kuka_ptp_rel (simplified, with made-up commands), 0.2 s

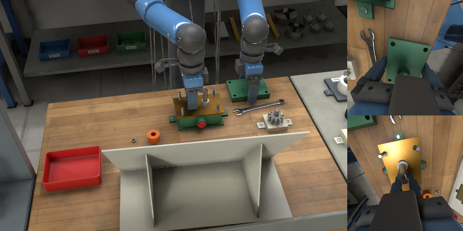R joints -26 19 81 0 -100 -70, 505 -6 67, 0 0 -100, 99 11 0, 23. L joints -6 -6 103 0 -97 -78, 395 184 16, 0 0 -100, -99 -11 0, 94. Torso joints 818. Base. Camera 1353 -45 839, -72 -1 -70, 2 100 -4

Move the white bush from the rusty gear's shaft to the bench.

R: PTP_REL {A1 0.02, A2 0.12, A3 0.89, A4 0.00, A5 -1.01, A6 -0.03}
R: GRIP(0.1)
L: PTP_REL {A1 0.02, A2 0.07, A3 0.93, A4 0.00, A5 -1.00, A6 -0.02}
